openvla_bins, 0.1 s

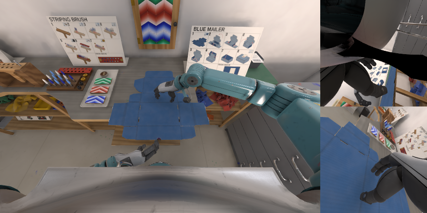R 25 -44 585, -2 48 88, -94 -30 15, 60, tips 15 9 124, 21 84 125, 4 84 125. L -45 170 462, 49 -26 83, -77 31 55, 60, tips 15 -9 124, 21 -84 126, 4 -84 125. Base. Head 0 57. Camera 540, 0 -54 -84

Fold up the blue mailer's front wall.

122 133 131 128 128 127 160 128 128 128 128 128 128 128 128 128 128 128 128 128 128 128 160 128 128 128 128 128 128 128 128 128 128 128 128 128 128
